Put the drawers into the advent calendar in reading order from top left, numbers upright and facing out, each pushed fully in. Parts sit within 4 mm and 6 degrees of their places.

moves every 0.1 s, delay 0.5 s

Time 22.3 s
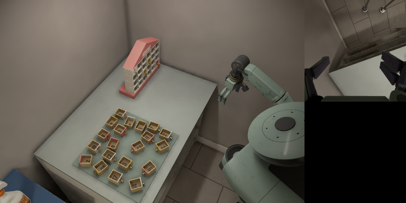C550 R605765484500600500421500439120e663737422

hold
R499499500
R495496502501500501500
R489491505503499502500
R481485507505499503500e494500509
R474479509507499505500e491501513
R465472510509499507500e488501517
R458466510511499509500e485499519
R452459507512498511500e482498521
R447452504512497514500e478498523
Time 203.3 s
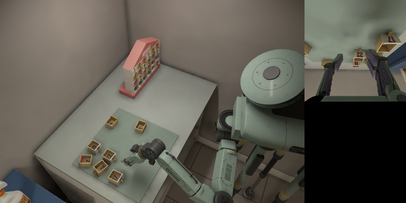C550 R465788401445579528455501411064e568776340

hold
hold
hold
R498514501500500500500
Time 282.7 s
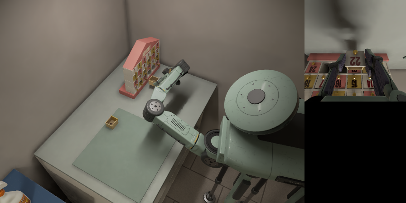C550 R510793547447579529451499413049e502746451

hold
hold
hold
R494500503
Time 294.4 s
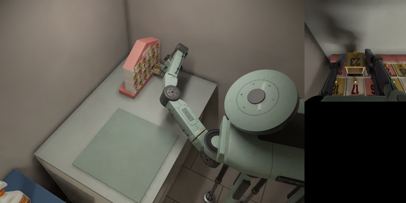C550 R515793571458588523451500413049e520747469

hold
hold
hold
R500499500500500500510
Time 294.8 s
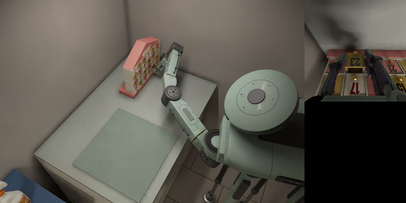C550 R506794576459588524451500413049e523750472

R500499500500500500509
hold
R500500500
hold
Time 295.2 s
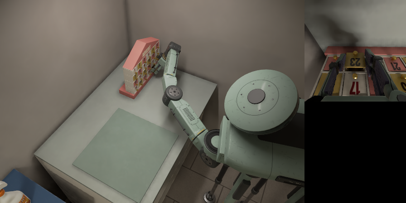C550 R505794577458588524451500413049e523751472

hold
R507500496
R520500489e492491493
R524500492
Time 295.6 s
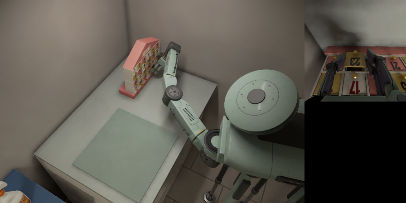C550 R504794576458588524451500413058e523750472

R518499504
R505500513
R490500515499500500500
R481500513
R482501510
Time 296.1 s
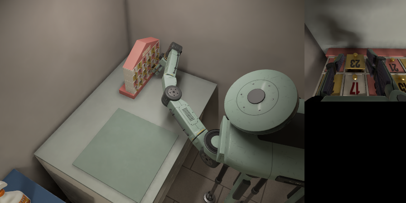C550 R508794575458588524451501413058e522749471

R488500507
R494500504
R498500501
hold
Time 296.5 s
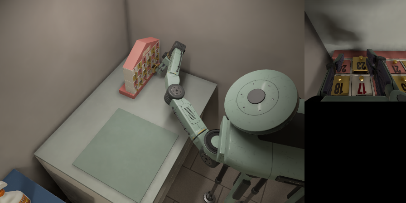C550 R511794578458588523451500413058e527750474

hold
hold
R508499495500500501540
R519498488500500501540
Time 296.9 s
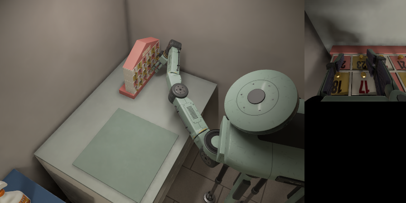C550 R506794581458588523451500413058e532752477

R530492479500500500540e478484481
R533484473500500500537e479479479
R531476469e483477480
R526472469e487478482
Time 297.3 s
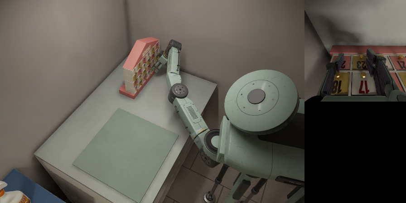C550 R506794581458588523451500413058e530751476

R520474474e491481484
R516480480
R509489489
hold
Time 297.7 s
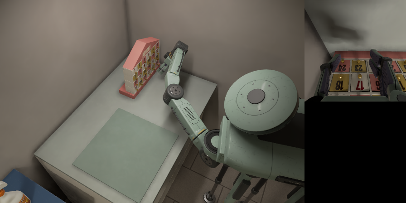C550 R516790573457587524451500413079e523746471

hold
hold
hold
hold
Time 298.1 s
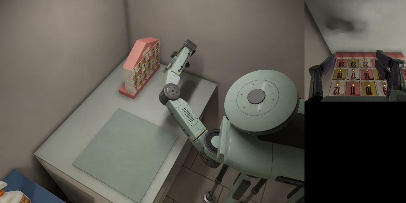C550 R525780562457587524451500413100e519738464

hold
hold
hold
hold
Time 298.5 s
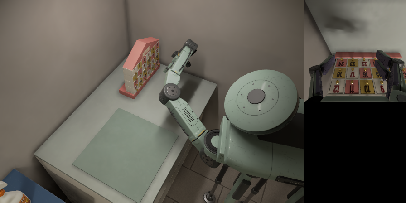C550 R526779561457587523451500413100e519737464

hold
hold
hold
hold
